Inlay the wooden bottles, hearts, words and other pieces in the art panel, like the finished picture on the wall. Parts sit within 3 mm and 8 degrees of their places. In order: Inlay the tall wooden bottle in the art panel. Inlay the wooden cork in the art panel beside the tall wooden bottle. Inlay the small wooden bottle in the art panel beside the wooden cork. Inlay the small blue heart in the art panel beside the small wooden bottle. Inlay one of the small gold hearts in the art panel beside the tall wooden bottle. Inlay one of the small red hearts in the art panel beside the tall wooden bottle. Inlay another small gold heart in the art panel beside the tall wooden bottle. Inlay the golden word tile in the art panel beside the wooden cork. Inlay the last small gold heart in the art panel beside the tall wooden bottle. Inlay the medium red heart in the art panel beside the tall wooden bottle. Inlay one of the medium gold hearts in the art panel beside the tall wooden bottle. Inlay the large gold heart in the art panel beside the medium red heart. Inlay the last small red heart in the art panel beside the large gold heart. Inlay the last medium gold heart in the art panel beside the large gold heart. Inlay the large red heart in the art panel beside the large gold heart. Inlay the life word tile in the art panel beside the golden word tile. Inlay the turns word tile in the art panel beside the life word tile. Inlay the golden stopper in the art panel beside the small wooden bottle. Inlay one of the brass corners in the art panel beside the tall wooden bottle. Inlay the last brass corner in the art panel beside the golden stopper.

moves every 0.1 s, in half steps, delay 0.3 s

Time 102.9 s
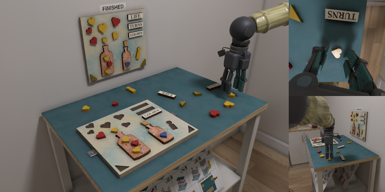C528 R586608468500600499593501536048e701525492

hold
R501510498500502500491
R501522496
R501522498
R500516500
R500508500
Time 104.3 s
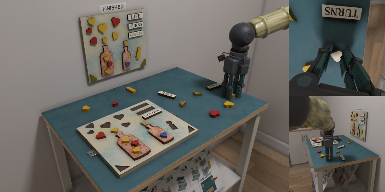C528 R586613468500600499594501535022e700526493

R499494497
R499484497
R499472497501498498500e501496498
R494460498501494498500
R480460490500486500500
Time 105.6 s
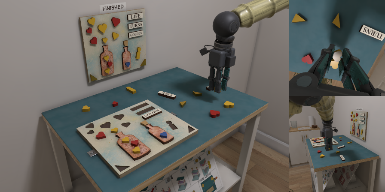C528 R566602458501600500578500562022e679513493

R408500453499468502500e394490490
R410500453499468502500e397494487
R410500453499468502500e402500486
R410500453499468502500e400504484
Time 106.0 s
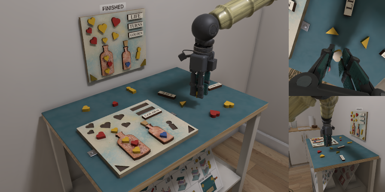C528 R546602447501600500561500579022e654508493

R410500453499470502500e403506481
R410500453499470502500e407510477
R409500455499468502500e408512473
R409500455499468502500e410516472
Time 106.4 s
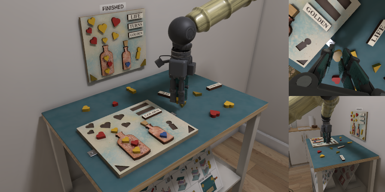C528 R526602437501600500540500592022e631507489

R410500453501468503500e413516469
R410502453501468503500e412522466
R409502455499470502500e415524465
R418506460499470502500e425524466
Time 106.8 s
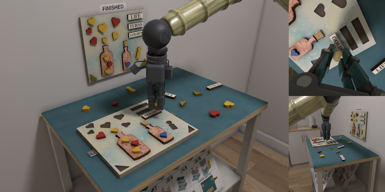C528 R506602427501600499516501599022e609510483

R435508467499468502500e439526473
R455510478499474502500e457524483
R476516488501484503500
R490518497501492503500
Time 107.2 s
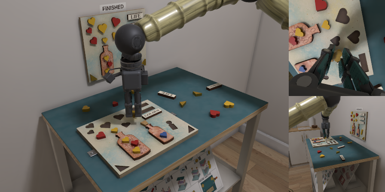C528 R487603417501600499492501600022e590515476

R498514499
R500510500
hold
hold
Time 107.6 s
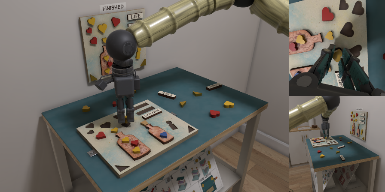C528 R482606415499600499481501598022e584519473

hold
R500504500
R500510500
R500512500
R500512500
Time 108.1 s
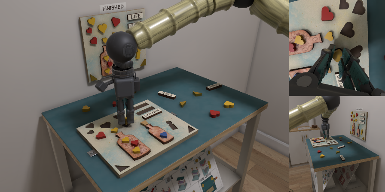C528 R482607415499600499481500598022e584519473

R500512500
R500512500
hold
R501502498
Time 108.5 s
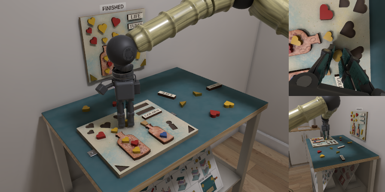C528 R482610415500600499481500598022e583520473

hold
hold
R501502498500500500510
R501502498500500500507
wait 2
